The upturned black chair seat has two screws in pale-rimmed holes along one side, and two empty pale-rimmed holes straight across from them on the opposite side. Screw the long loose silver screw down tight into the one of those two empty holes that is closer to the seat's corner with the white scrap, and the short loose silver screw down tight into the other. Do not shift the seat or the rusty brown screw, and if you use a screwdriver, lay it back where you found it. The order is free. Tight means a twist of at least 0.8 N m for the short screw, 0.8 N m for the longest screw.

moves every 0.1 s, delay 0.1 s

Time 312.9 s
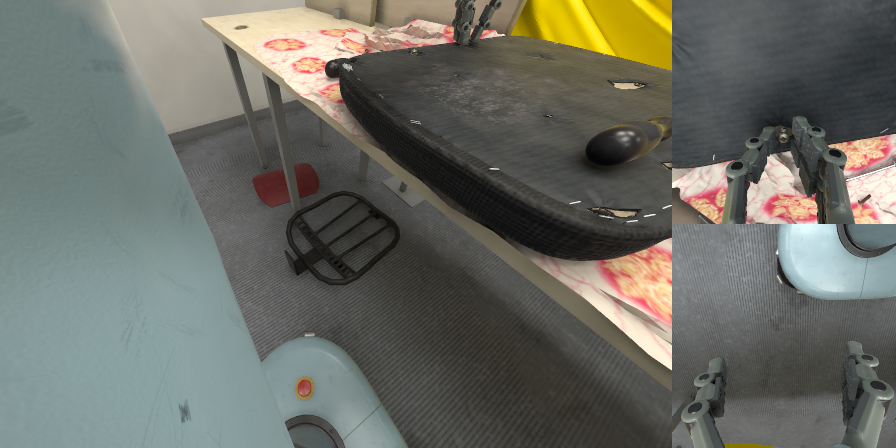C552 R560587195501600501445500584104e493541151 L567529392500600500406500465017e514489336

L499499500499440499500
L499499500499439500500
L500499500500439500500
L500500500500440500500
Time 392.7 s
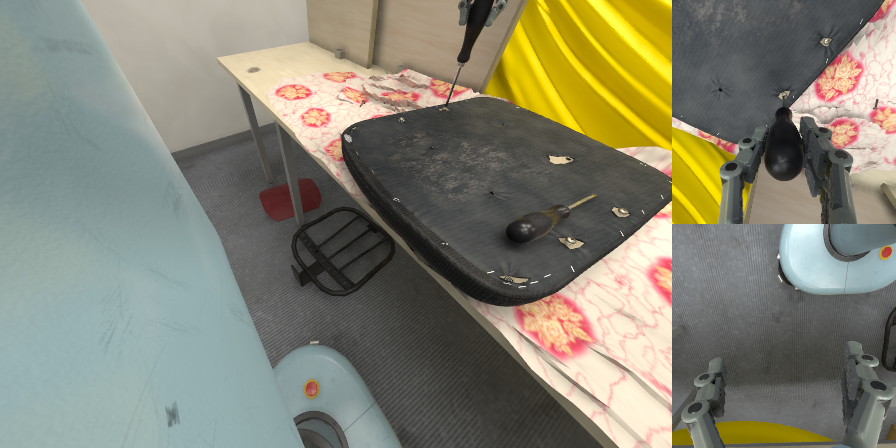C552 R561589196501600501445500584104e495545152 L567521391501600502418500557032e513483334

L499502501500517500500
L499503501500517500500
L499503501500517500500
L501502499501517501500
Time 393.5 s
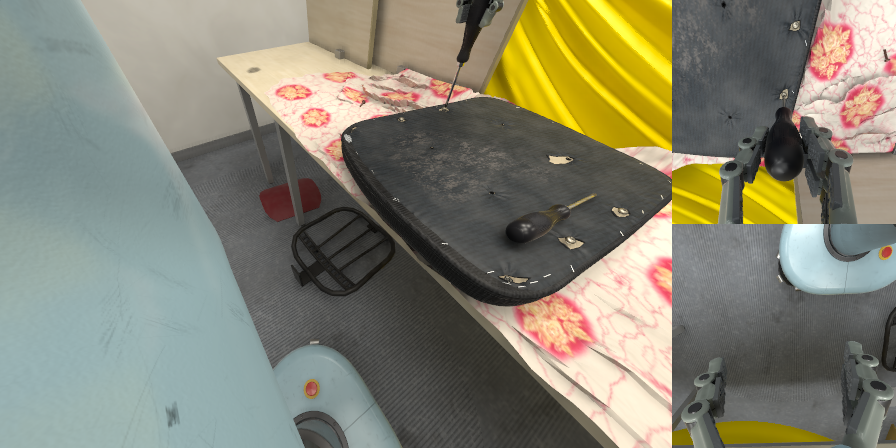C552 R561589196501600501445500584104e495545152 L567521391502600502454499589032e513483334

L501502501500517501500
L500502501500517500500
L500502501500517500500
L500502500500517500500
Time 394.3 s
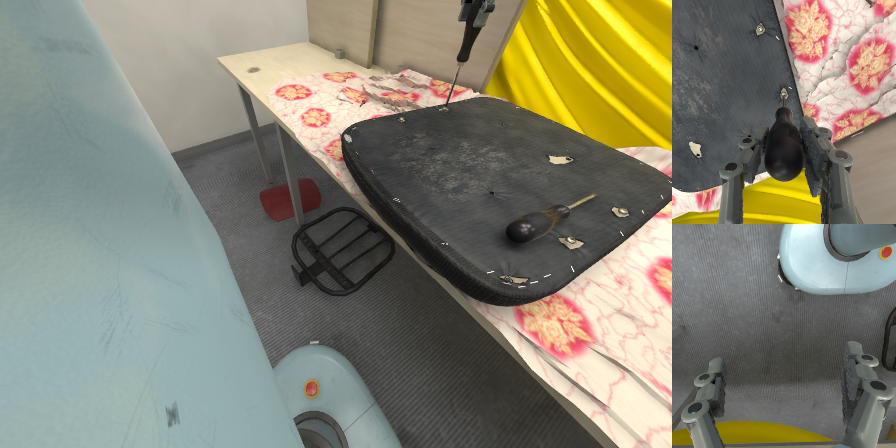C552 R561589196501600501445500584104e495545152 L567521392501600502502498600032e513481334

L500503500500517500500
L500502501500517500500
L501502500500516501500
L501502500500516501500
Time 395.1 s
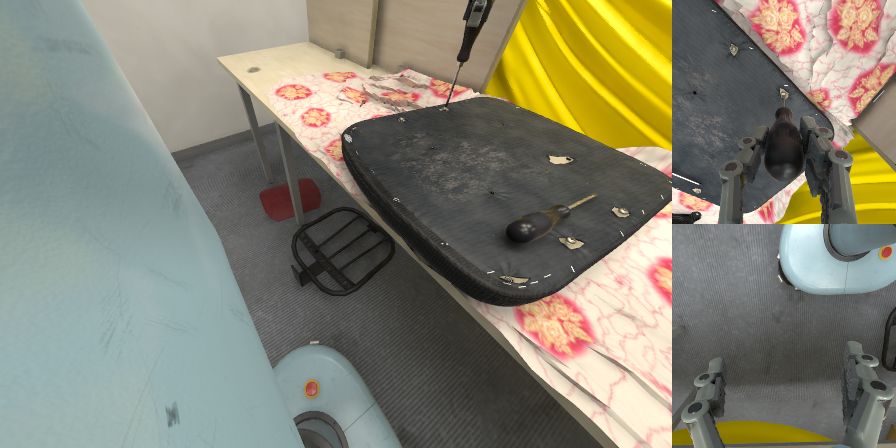C552 R561589196501600501445500584104e495545152 L567521392502600502548497588032e513481334

L501502500500517501500
L501502500500517501500
L500503500500517500500
L500503500500517500500
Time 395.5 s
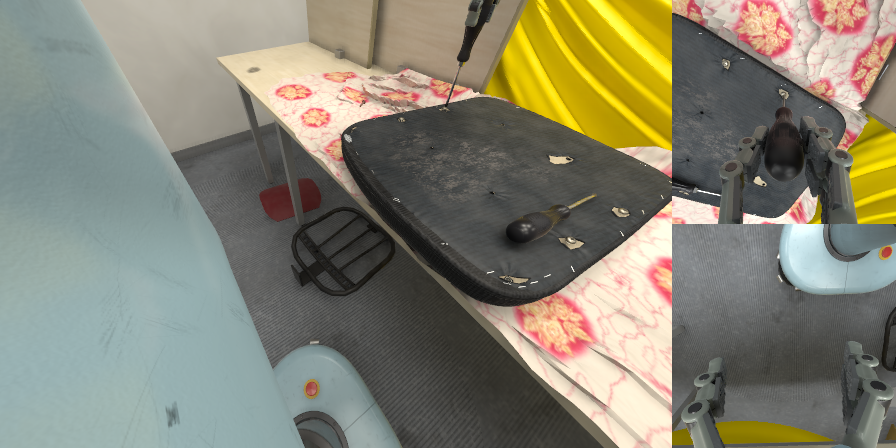C552 R561589196501600501445500584104e495545152 L567521393501600502568497573032e513480334

L500502500500517500500
L502503500500517501500
L502503500500517501500
L500502500500517500500
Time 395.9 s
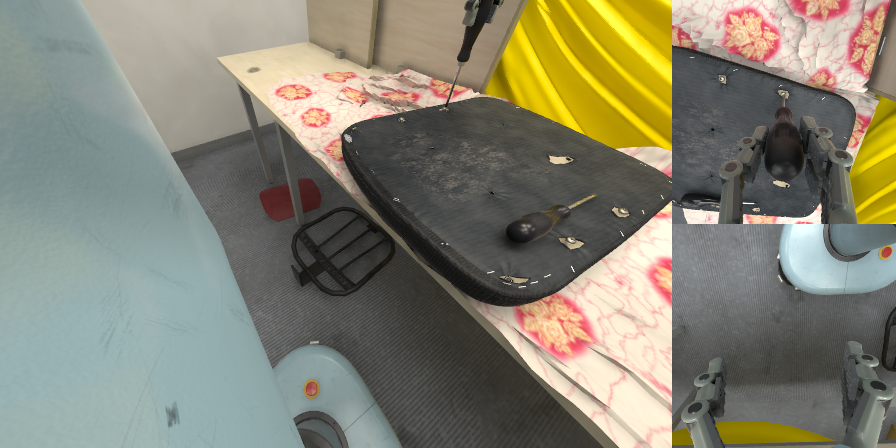C552 R561589196501600501445500584104e495545152 L568521393501600502584498555032e514478334

L500502501500517500500
L500502501500517500500
L502502501500517501500
L502503501500517501500
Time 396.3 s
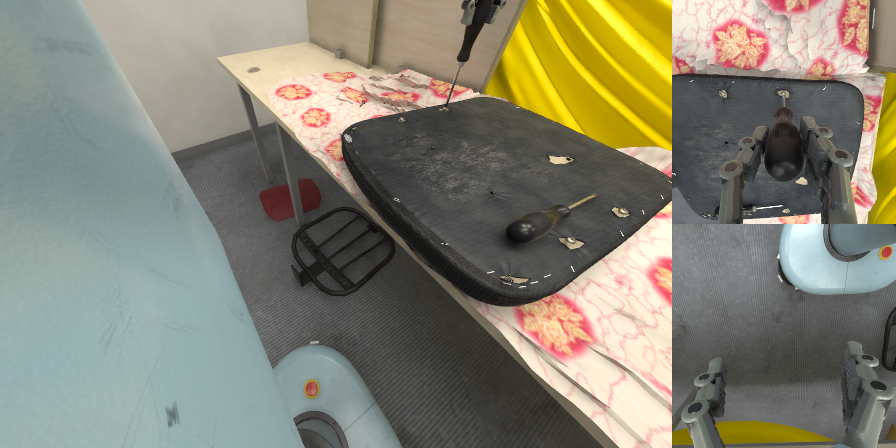C552 R561589196501600501445500584104e495545152 L568521393501600502595498532032e514477335

L501502499501516500500
L501502499501516500500
L501502500500517500500
L501502500500517500500
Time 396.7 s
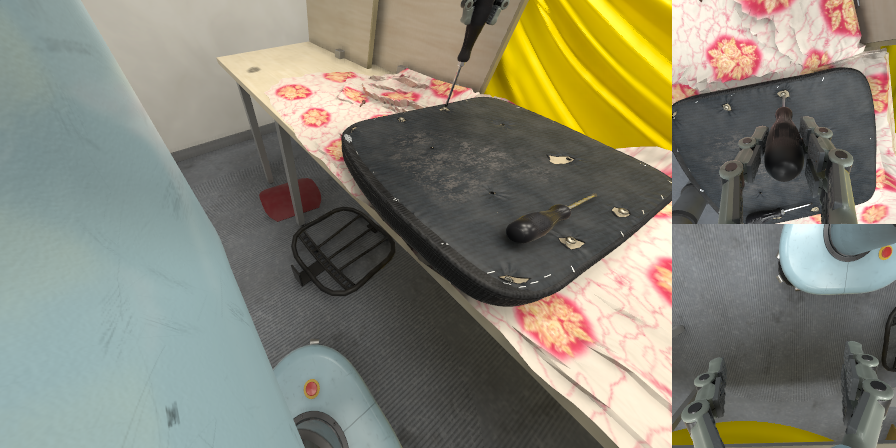C552 R561589196501600501445500584104e495545152 L568521393501600502600499509032e514477334

L501502500500517500500
L501502500500517500500
L501502500500517500500
L501502500500516500500
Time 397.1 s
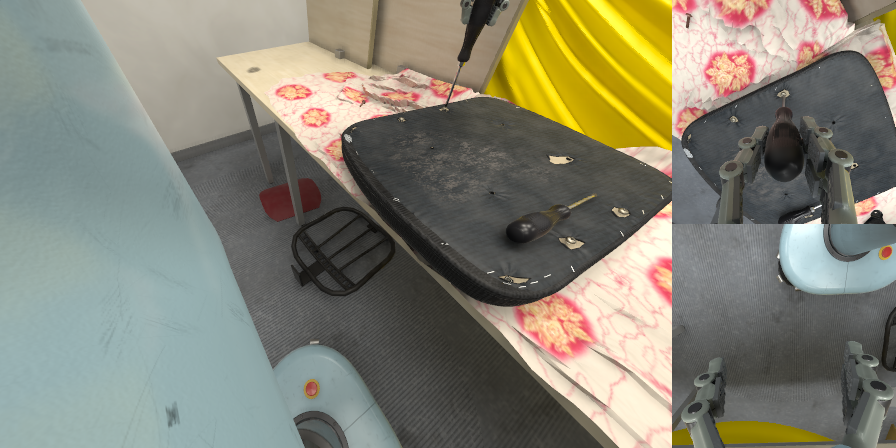C552 R561589196501600501446500584104e495545152 L568521393501600502599499487032e514476334

L501502500500516500500
L501500499501517500500
L502500499501517500500
L502501500500516500500
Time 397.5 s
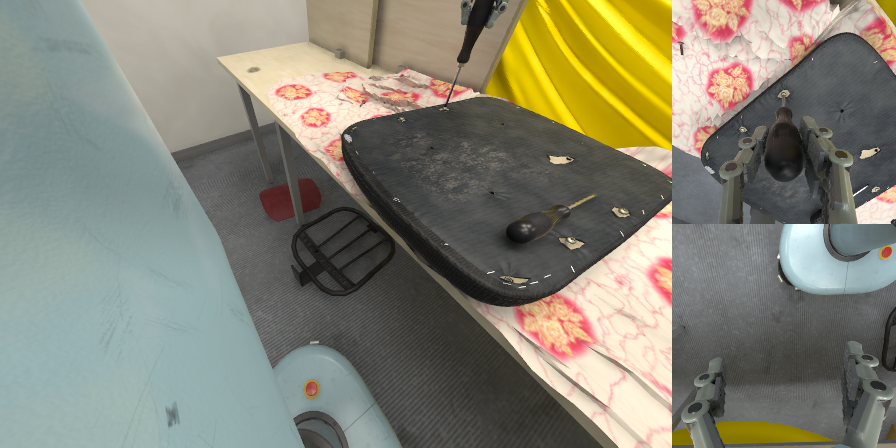C552 R561589196501600501445500584104e495545152 L569522393501600502592500461032e515477334

L501500499500513500500
L501500499
hold
hold
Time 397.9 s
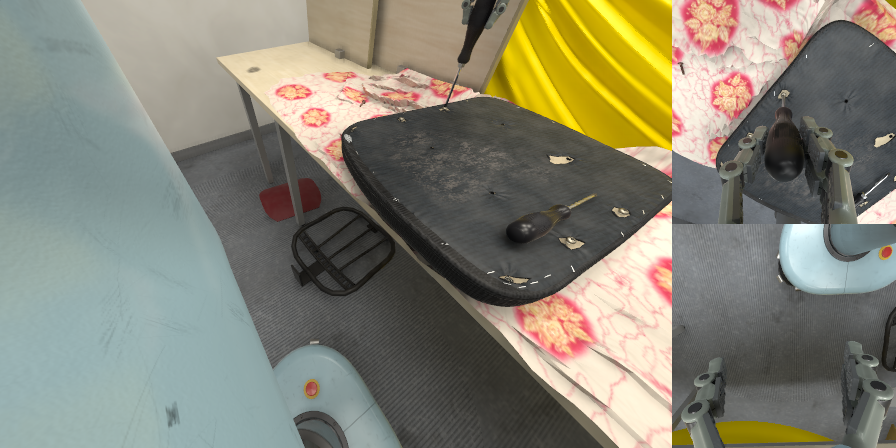C552 R561589196501600501445500584104e495545152 L569522392500600503587501450032e515476334

L500495500
L500490501499496499500
L499490501499478498500
L498495500500458498500
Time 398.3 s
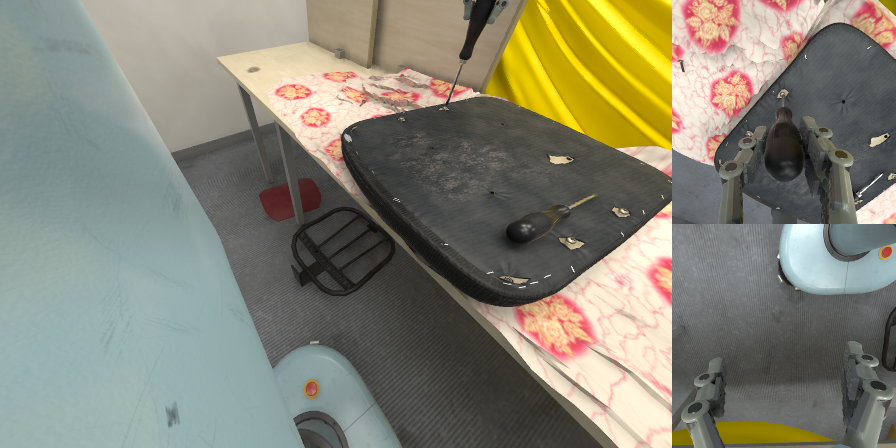C552 R561589196501600501445500584104e495545152 L569519393502600502593499462032e515474334

L499500501500447499500
L499500501499445499500
L498499499500445498500
L497500499500446498500
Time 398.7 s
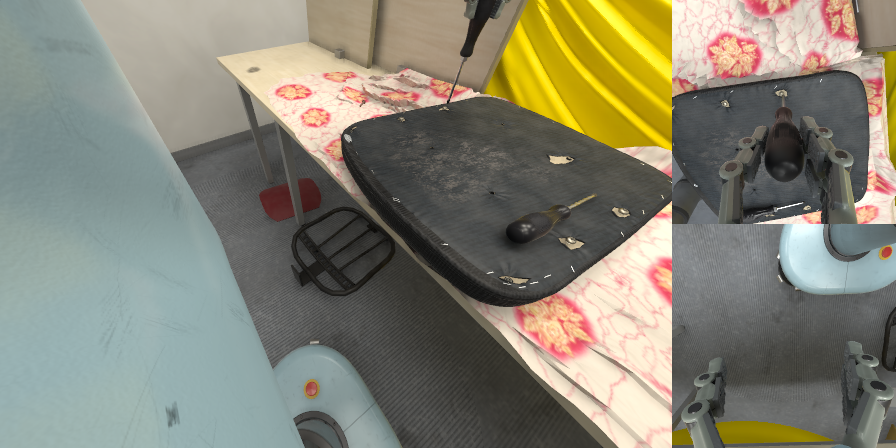C552 R561589196501600501445500584104e495545152 L569519393502600503592497539032e514477334

L497500500499446498500
L498499500499445498500
L500499498500445499500
L500499497500445499500
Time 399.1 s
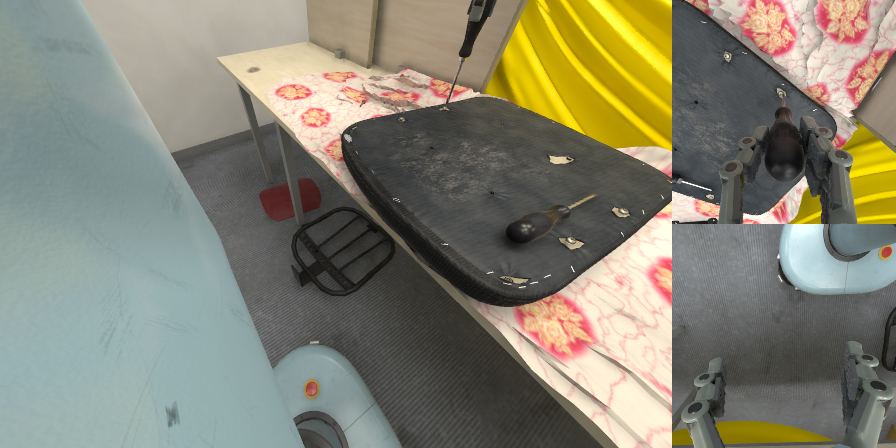C552 R561589196501600501445500584104e495545152 L568519393501600504535496594032e514478334

L498499499499446498500
L498500499499446498500
L499500499499445498500
L500500497500445498500
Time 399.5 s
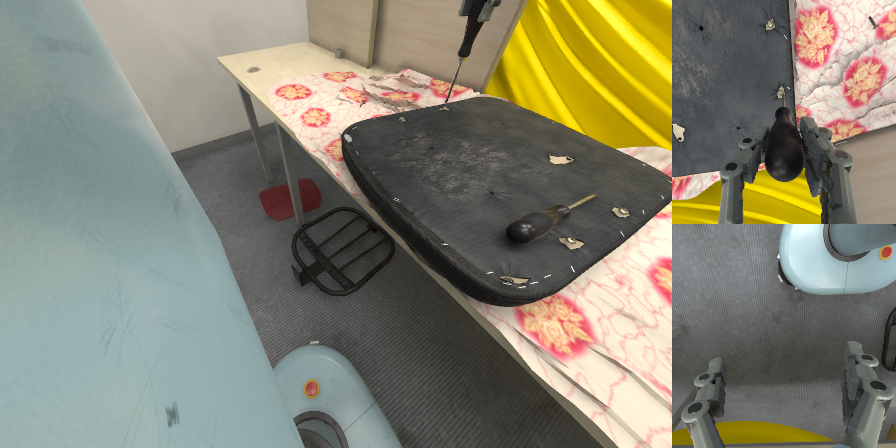C552 R561589196501600501445500584104e495545152 L568519392500600503466497594032e514479334

L500499497500445498500
L500500499499445498500
L500500499499445498500
L501499498500445498500
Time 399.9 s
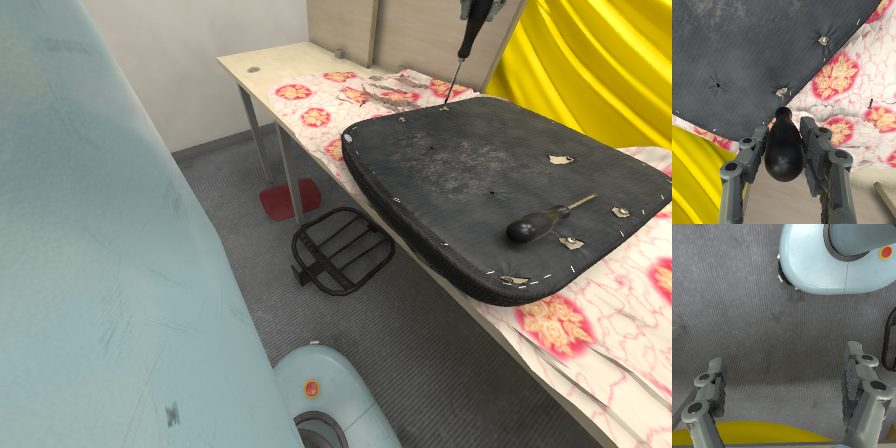C552 R561589196501600501446500584104e495545152 L568520392499600503408498540032e514479334

L501499498500446498500
L501499500499446498500
L501500501499445498500
L503499500500445499500
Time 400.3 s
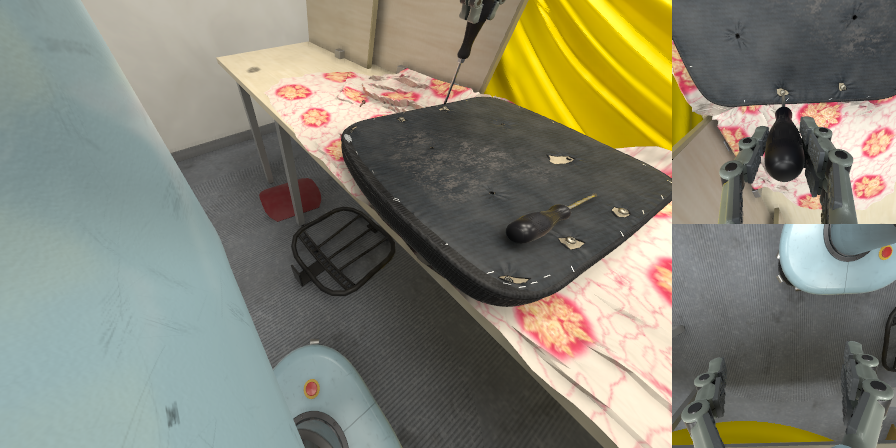C552 R561589196501600501445500584104e495545152 L568520391500600502412500453032e515477334

L502499500500445499500
L501499500500449498500
L499499500500468498500
L499500500500488499500
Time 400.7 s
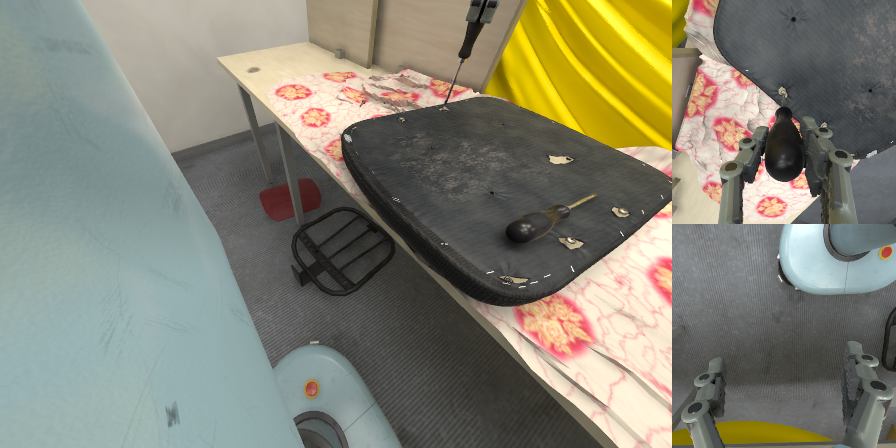C552 R561589196501600501445500584104e495545152 L569520391500600502458501409032e515475334

L500499500500498500500
hold
hold
hold
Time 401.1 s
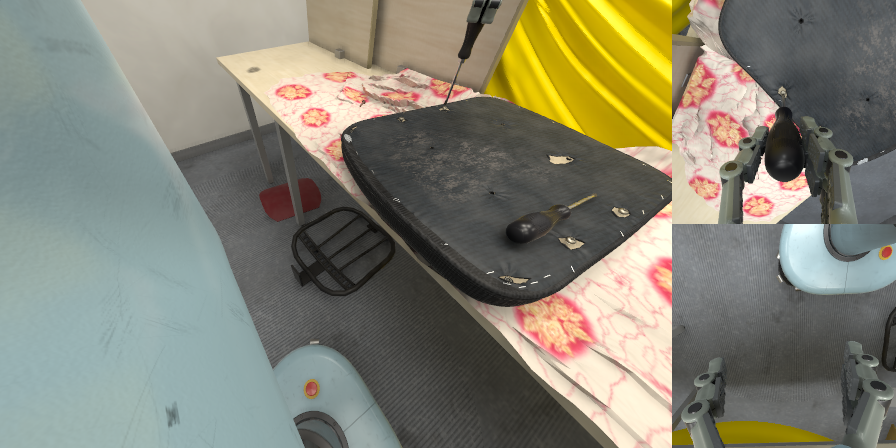C552 R561589196501600501445500584104e495545152 L569520391500600501462501407032e515476334

hold
L501500500
L501502500
hold
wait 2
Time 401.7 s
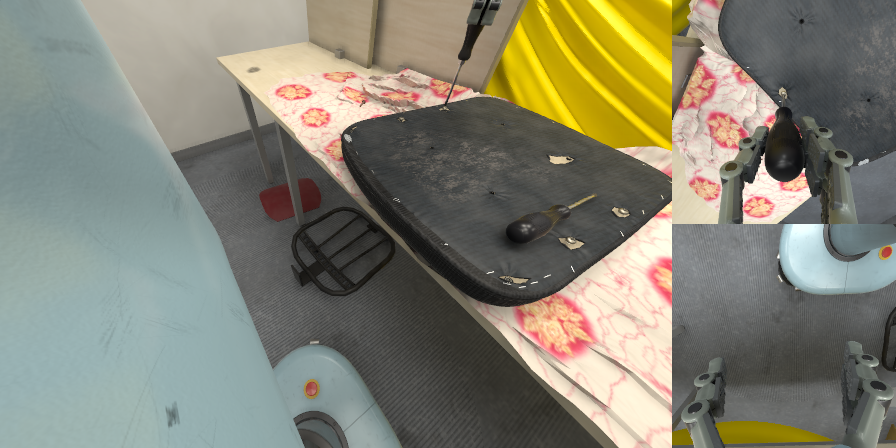C552 R561589196501600501445500584104e495545152 L569520392500600501462501407032e515475333

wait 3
L500500499
L500501499
hold
L500501500
L500501500
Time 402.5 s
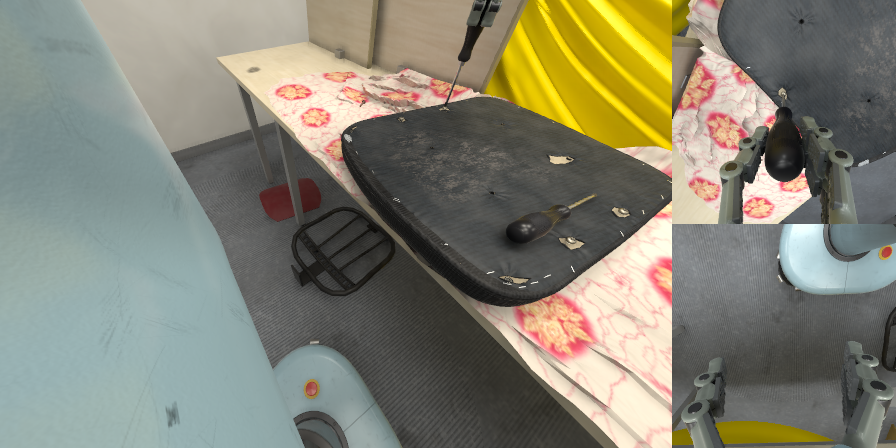C552 R561589196501600501445500584104e495545152 L569521391500600501462501407032e515476333

L500501500
L500501500
hold
L500501500
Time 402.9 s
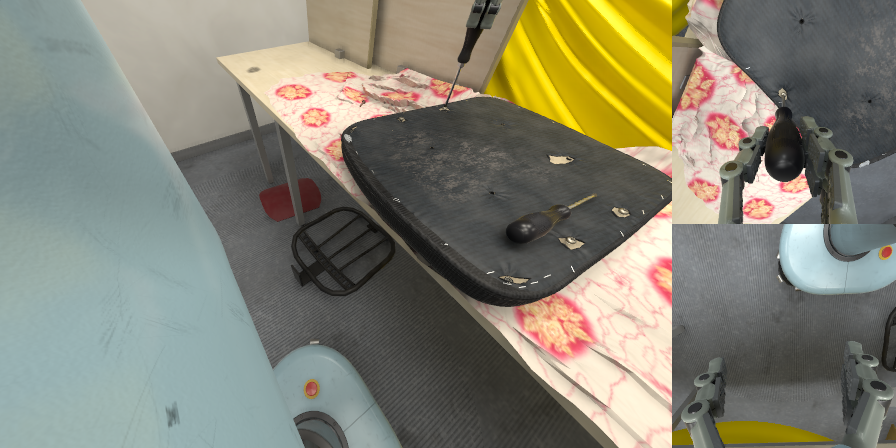C552 R561589196501600501445500584104e495545152 L569522391500600501462501407032e515476333

hold
hold
L499501500500503500500
L499502500500510500500
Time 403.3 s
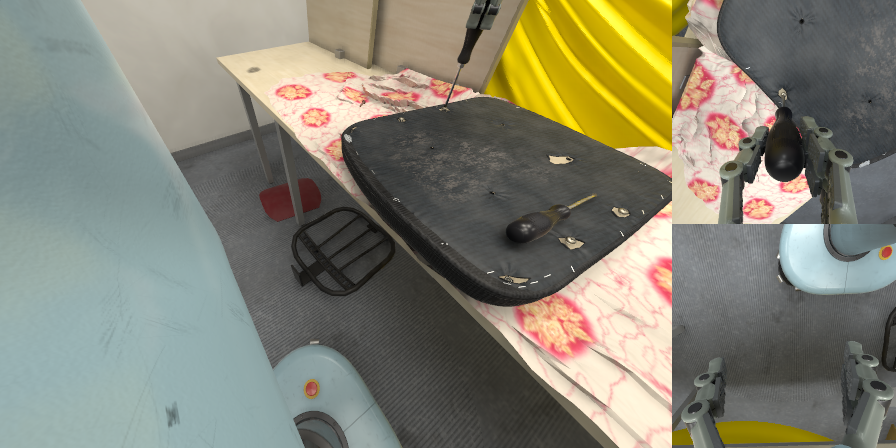C552 R561589196501600501445500584104e495545152 L569522391500600501462501408032e515476333

L499502500500515500500
L500502500500516501500
L500502500500516501500
L499502500500517500500
